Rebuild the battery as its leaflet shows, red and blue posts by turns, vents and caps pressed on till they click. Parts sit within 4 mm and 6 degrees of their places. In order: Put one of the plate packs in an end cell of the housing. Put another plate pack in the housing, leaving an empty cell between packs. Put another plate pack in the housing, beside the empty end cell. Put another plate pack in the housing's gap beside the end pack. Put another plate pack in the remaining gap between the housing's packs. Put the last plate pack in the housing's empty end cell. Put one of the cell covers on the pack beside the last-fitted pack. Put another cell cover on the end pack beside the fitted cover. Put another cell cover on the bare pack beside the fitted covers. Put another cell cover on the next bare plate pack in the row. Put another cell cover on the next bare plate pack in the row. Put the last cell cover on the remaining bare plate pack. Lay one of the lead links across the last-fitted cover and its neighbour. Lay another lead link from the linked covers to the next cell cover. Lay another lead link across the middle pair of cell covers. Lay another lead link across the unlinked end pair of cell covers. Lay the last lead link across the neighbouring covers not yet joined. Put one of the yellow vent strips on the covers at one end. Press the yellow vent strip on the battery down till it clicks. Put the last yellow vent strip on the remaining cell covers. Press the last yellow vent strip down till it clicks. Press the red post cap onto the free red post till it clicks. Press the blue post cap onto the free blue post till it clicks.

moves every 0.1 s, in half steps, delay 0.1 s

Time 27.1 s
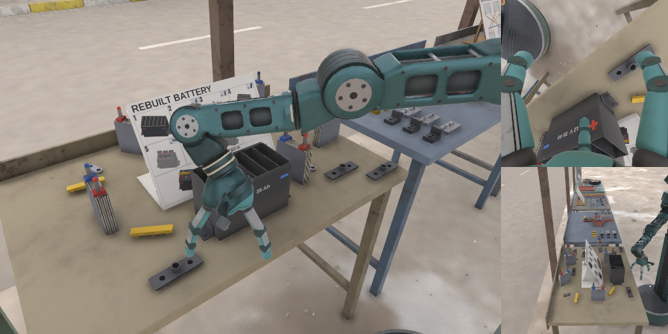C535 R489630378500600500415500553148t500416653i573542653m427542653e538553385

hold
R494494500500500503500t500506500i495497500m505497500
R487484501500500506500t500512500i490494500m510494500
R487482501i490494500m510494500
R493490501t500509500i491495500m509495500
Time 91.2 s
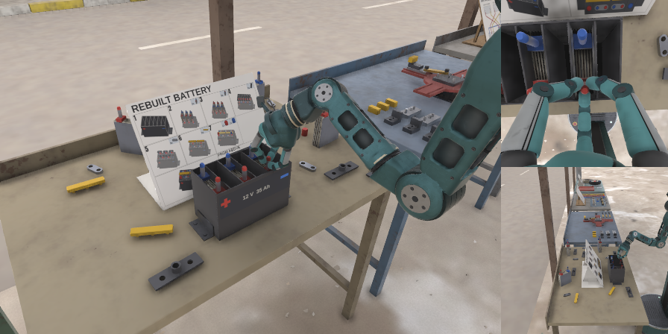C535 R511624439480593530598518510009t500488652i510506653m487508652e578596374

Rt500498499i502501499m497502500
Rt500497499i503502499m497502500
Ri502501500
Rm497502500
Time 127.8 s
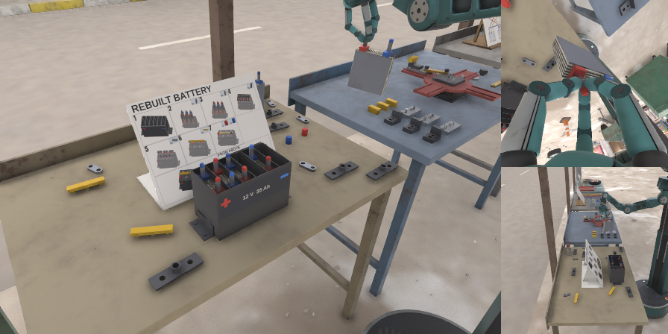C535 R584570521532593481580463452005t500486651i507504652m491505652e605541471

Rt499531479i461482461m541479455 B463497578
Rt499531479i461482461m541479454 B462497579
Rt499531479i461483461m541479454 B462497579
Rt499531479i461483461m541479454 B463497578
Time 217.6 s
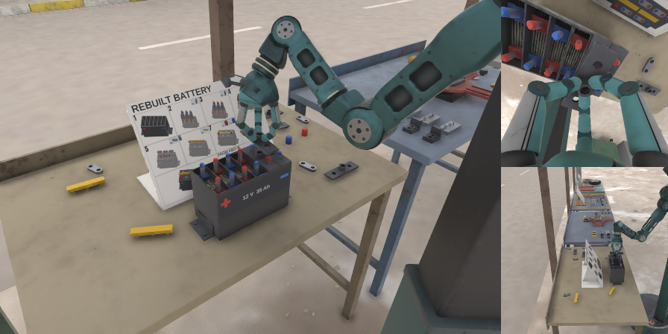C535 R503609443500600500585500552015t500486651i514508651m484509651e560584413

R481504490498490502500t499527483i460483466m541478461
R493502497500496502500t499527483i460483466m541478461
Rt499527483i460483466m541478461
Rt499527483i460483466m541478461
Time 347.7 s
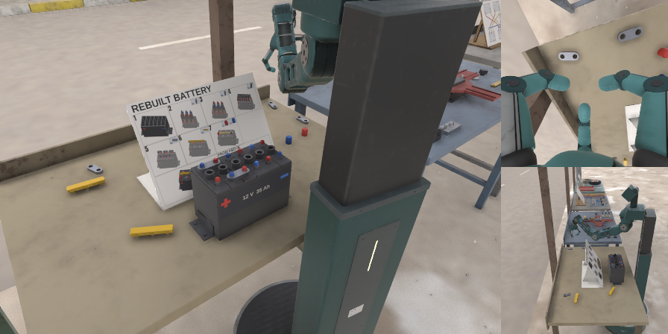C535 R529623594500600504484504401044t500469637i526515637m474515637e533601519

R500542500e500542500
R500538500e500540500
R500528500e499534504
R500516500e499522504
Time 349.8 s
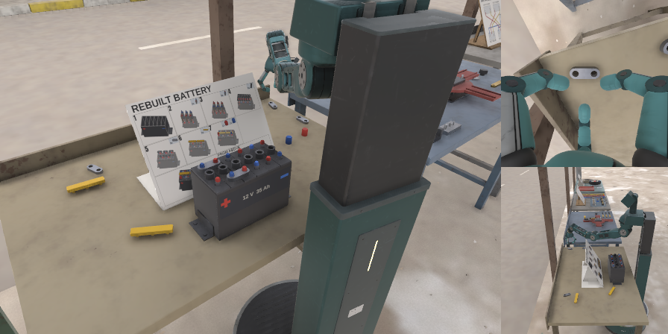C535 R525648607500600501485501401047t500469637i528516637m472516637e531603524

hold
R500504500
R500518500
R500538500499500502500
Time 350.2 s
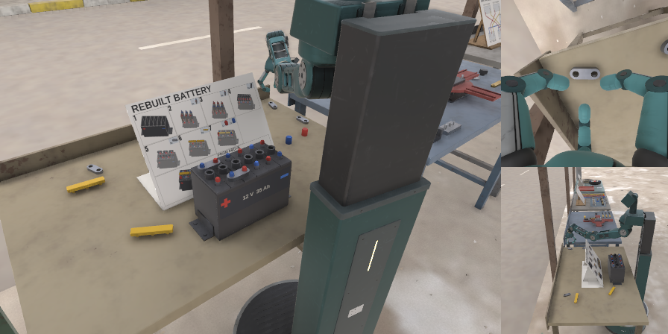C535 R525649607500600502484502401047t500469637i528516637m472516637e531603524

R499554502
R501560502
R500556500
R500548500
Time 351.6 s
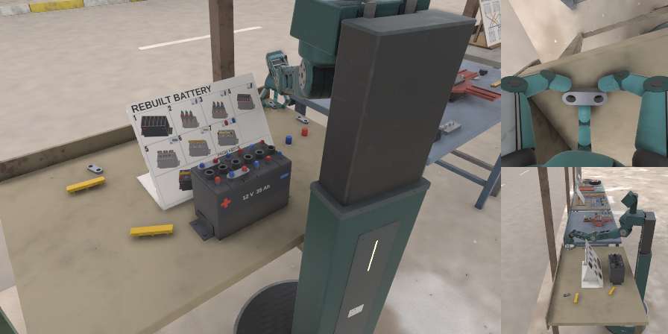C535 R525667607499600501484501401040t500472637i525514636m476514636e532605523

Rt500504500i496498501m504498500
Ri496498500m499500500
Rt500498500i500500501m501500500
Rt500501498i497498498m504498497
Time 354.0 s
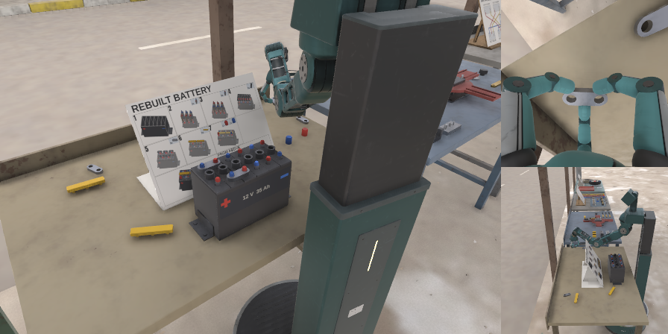C535 R527654592500600501467501406030t500476635i518511635m478513636e531619513

R500446500e499452502
R500446500e499452504
R500448500i496499498m509493494e499454502
R500454500e499456502
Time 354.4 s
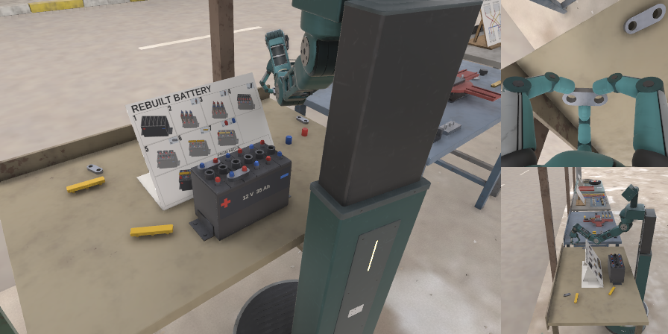C535 R527643592500600501467501406030t500476635i518511635m478513636e531609513

R500460500i496499498m509493494e500458500
R500460500m509493495e500458500
R500456500i496499499m509493495e500458500
R500456500i496499499m509493495e500458500
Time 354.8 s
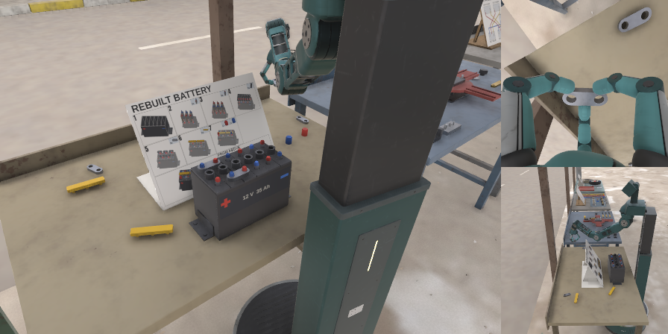C535 R527634592500600501467501406030t500476635i518511635m478513636e531600513

R500456500i496499498m509493494e500458500
R501458498i496499498m509493494e500458500
R501458498i496499498m509493494e500458500
R500458500i496499498m509493495e500458500
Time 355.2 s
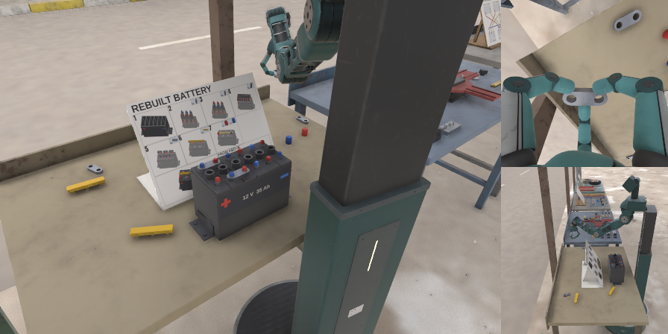C535 R527625592500600501467501406030t500476635i518511635m478513636e531591513

R500460500i496499498m509493494e500458500
R500456500i496499498m509493494e500456500
R500456500i496499498m509493494e500456500
R500454500i496499498m509493494e500456500
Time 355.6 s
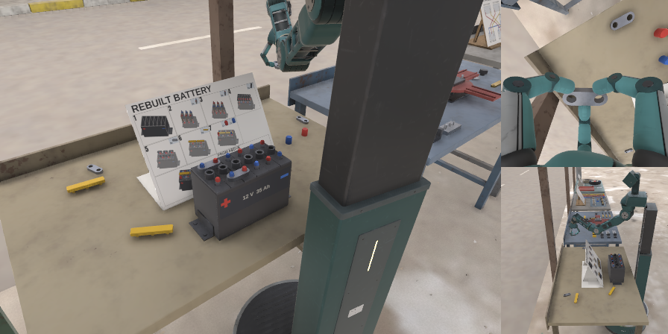C535 R527616592500600501467501406030t500476635i518511635m478513636e531581513

R500456500i496499498m509493494e500458500
R500458500i496499498m509493494e500460500
R501462498i496500498m509493494e500460500
R501460498i496500498m509493494e500458500
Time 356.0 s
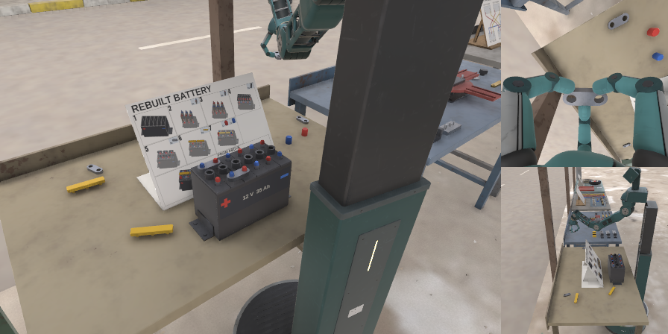C535 R527607592500600501467501406030t500476635i518511635m478513636e531572513

R500462500i496500498m509493494e501458498
R498470499i496500498m509493494e501464498
R498482499i497500498m509493494e501476498
R500490500i497500498m509493494
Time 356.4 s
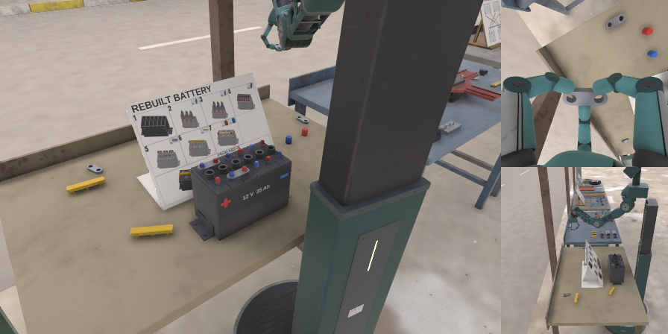C535 R527600592500600501467501406030t500476635i518511635m478513636e531564513

R500496500i497500499m509493494
Ri497500499m509493494
Ri497500499m509493494
Ri497500499m509493494
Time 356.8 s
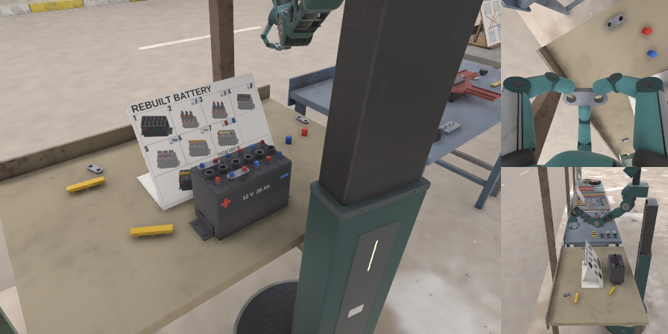C535 R527599592500600501467501406030t500476635i519511635m478513636e531563512

Ri497500499m509493494
Ri497500499m509493494 B498500494
Ri497500499m509493494 B493500480
R504498499i497500499m509493494 B487500463
Ri497500499m509493494 B482501449
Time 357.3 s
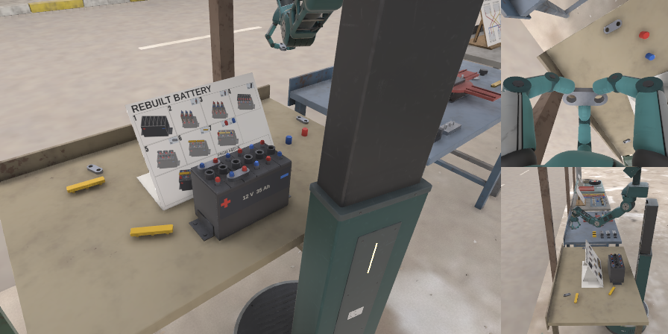C535 R534600592500600501463501407030t500476635i519511635m478513636e534563512

Ri497500499m509492494 B479501440
R507496495i497500499m509492494 B477501435
Ri497500499m509492494 B476501434
Ri497500499m509492494 B477501436
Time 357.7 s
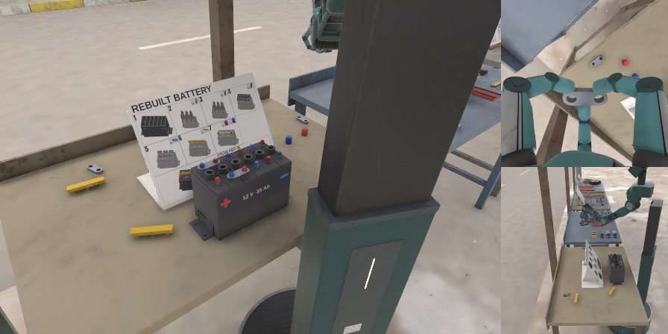C535 R570599582500600501447501415030t500476635i519511636m478513636e552563505

R496498500i497500499m509492494 B480501444
Ri497500499m509492494 B485501455
R496500502i497500499m509492494 B490500469
Ri497500499m509492494 B496500486
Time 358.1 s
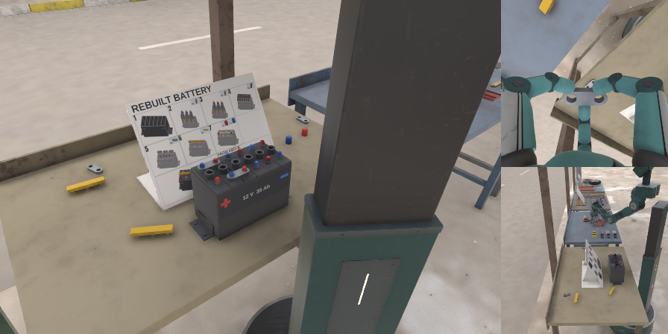C535 R596599569500600502434501425030t500476635i519511636m478513636e569563496

R493502505i497500499m509492494
Ri497500499m509492494
Ri497500499m509492494
Ri497501499m509492494
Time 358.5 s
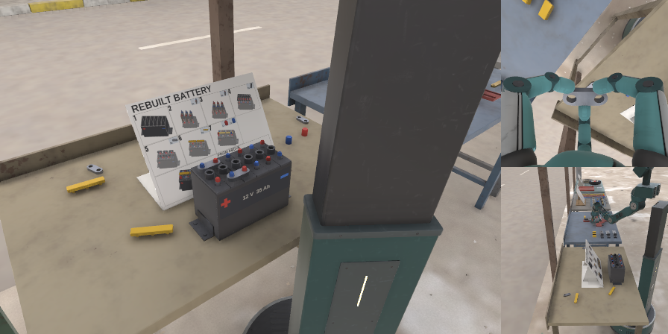C535 R597600569500600501433501425030t500476635i519511636m478513636e570563494

Ri497501499m509492494
Ri497501499m509492494
Ri497501499m509492494
Ri497501499m509492494
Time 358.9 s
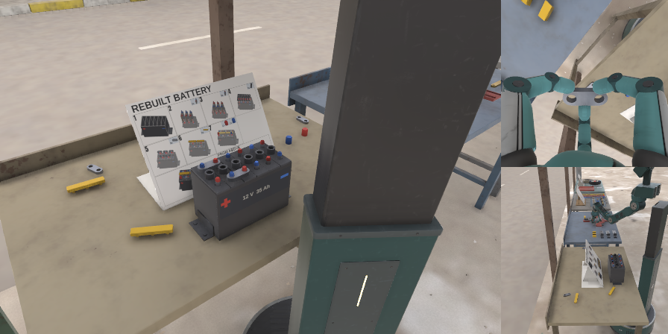C535 R597599569500600501433501425030t500476635i519511636m478513636e570563494

Ri497501499m509492494
Ri497501499m509492494
R490502497500510500500i497501499m509492494
R475510497498520502500i497501499m509492494
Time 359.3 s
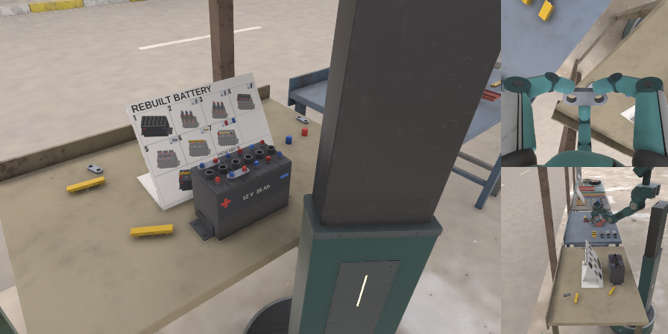C535 R597599569500600501433501426030t500476635i519511636m478513636e570563494

R455518498497536504500i497501499m509492494
R437524498495550507500i497501499m509492494
R417532497495564509500i497501499m509492494
R407538496495574511500i497501499m509492494
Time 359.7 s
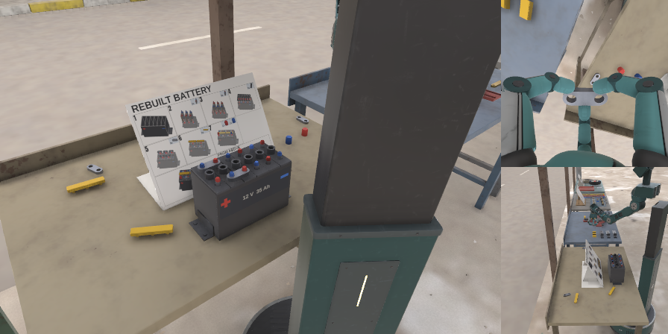C535 R586604568496600499414496450030t500476635i519511636m478513636e565562496

R402538495498580512500i497501499m509492494
R402538495498582514500i497501499m509492494
R402538495500580514500i497501499m509492494
R402536493504580516500i497501499m509492494
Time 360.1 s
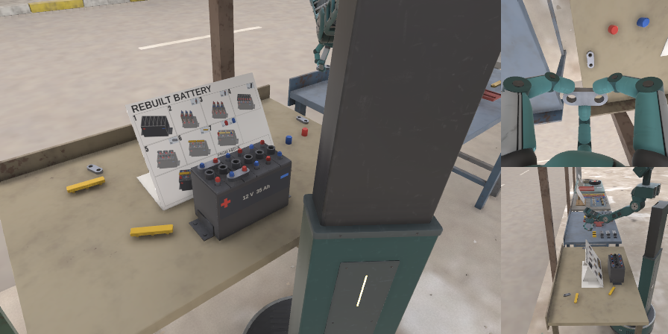C535 R565613567487599502401487506030t500476635i519511636m478513636e555557500

R402534493506580515500i497501499m509492494
R402532493506580515500i497501499m509491494
R402528493508582513500i497501499m509491494
R402526491508582511500i497501499m509491494
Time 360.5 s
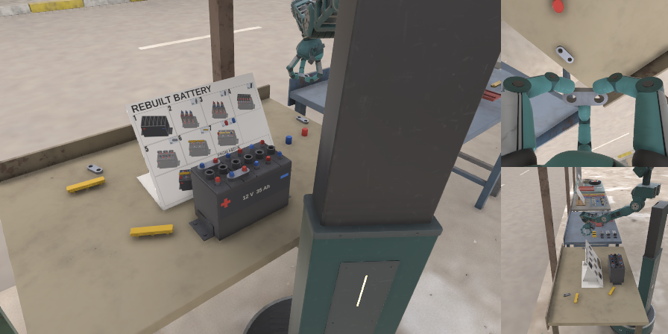C535 R543620566482597517423476559030t500476635i519511636m478513636e548554502

R402520491507580509500i497501499m508492494
R404512488505580509500i497501499m508492494
R403502484503582506500i497501499m508491494
R404490478499582504500i497501499m508491494
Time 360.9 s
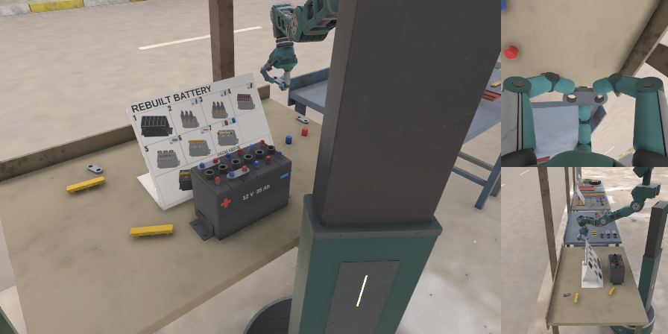C535 R522624564491595530472469591030t500476635i519511636m478513636e539556499

R406476472495582505500i497501498m508491494
R409466468491582505500i496501498m508491494
R412454463485578508500i496501499m508491494
R418448456483576510500i497501499m508491494
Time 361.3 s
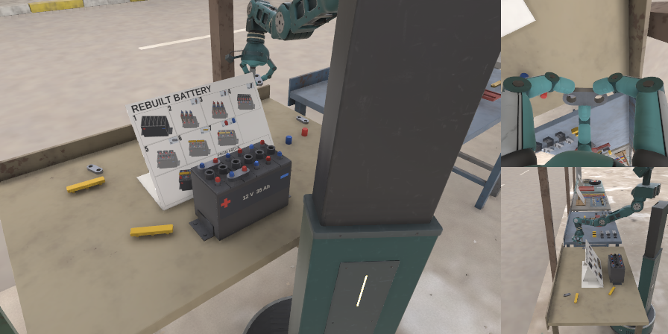C535 R502619557507597525530474592030t500476635i519511635m478513636e529554498

R425444451483572510500i497501499m508491494
R430440443485568512500i496501499m508491494
R439440435488562514500i496501499m508491494
R450442426490556515500i496502499m508491494
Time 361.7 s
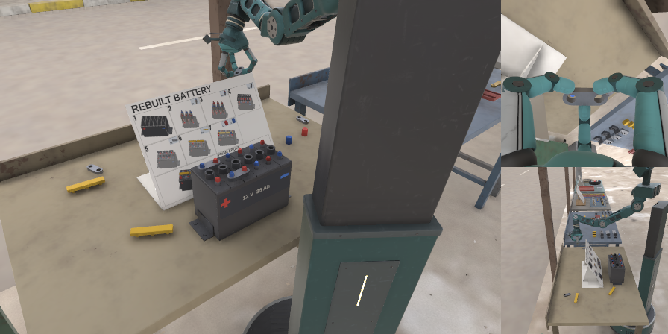C535 R486607546508599510574487566030t500476635i519511636m478513636e523556494

R461446414492550515500i496502498m508491494
R470452407494544513500i496502498m508491494
R481466400495538511500i496502498m508491494
R490478394497532508500i496502499m508491494
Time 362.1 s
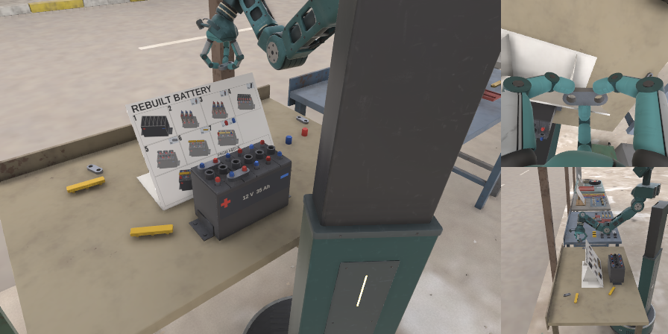C535 R477596527500600504593499537030t500476635i519511635m478513636e523569483

R500494391497526506500i496502499m508491494
R504508393497520504500i496502499m508491494
R510520394496516503500i496502499m508491494
R513526395498512500500i496502499m508491494
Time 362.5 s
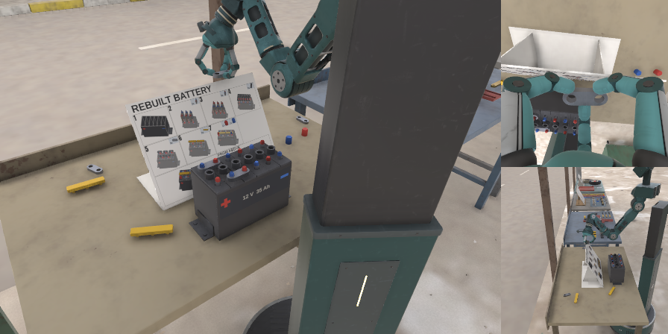C535 R477595503495600503598504520030t500476635i519511635m478513636e526581468

R515532395498508498500i496502499m508491494
R517536397498506498500i496502499m508491494
R519538399498504498500i496502499m508491494
R519538401497504496500i496502499m508491494
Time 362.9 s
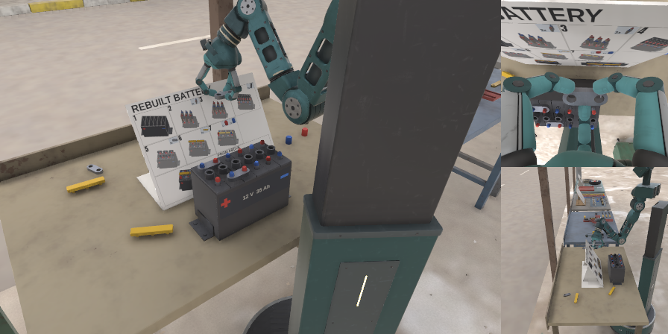C535 R480602481496600502599504514030t500476635i519511636m478513636e533590451

R519540401i496502499m508491494
R520542403498502498500i496502499m508491494
R520540409496502499500i496502499m508491494
R518534419i496502499m508491494
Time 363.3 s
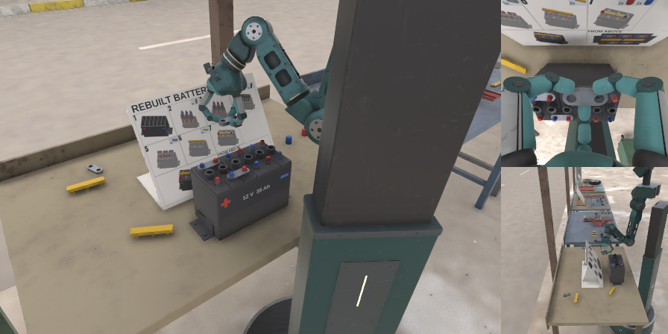C535 R484611459498600501599502512030t500476635i519511636m478513636e544596435

R514528436498500498500i496502499m508491494
R510520454i496502499m508491494
R505510475i496502499m508491494
Ri496502499m508491494
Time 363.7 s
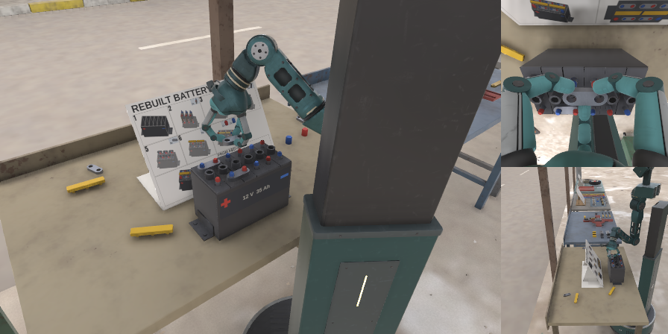C535 R487617447499600500599501512030t500476635i519511636m478513636e555596428

Ri496502499m508491494
Ri496502498m508491494
R500502500i496502498m508491494
R500510500502498500500i496502498m508491494
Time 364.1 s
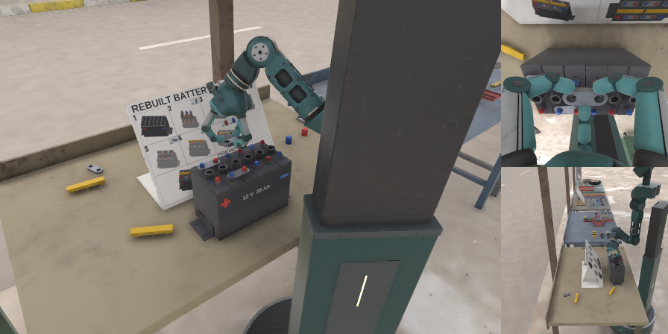C535 R487617447499600500599502512030t500476635i519511635m478513636e556596427

R502520498504496499500i496502499m508491494
R502522498504496499500i496502499m508491494
R502520500504496499500i496502499m508491494
R500516500i496502499m508491494
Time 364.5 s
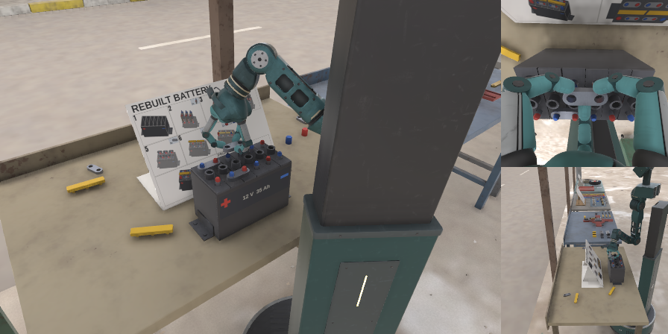C535 R487621446499600502599501514030t500476635i519511635m478513636e558596426

R500514500i496502499m508491494
R500514500i496502499m508491494
R500516500i496502499m508491494
R500518500i496502499m508491494
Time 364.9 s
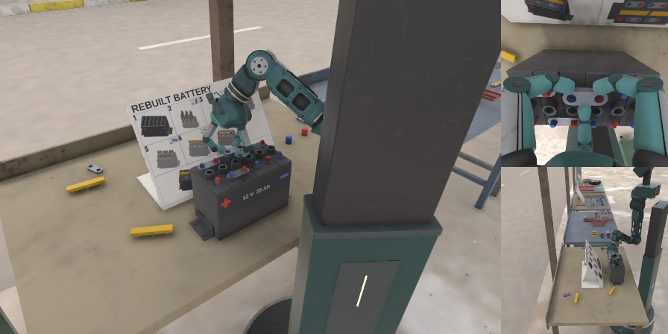C535 R487624446499600503599501515030t500476635i519511635m478513636e560596426

R500518500i496502499m508491494
R500514500i496502499m508491494
R500510500i496502499m508491494
R500506500i496502499m508491494
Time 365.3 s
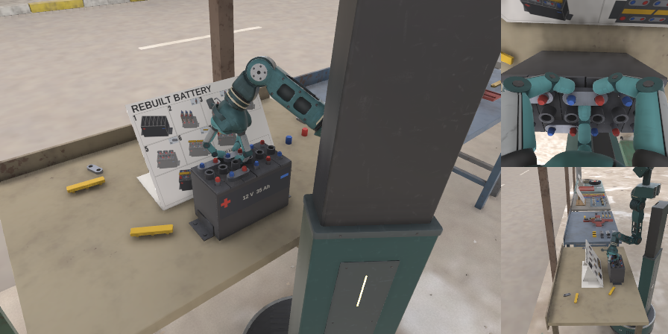C535 R487628446499600503599501515030t500476635i519511636m478513636e562596425

Ri496502499m508491494
Ri496503499m508491494
Ri496503499m508491494
R500504500i497502499m507493496
Rt500501500i499501500m503497499
Rt500499500m500500501
Rt500498500i501501500m499501500
Rt500498500i502501500m498501500
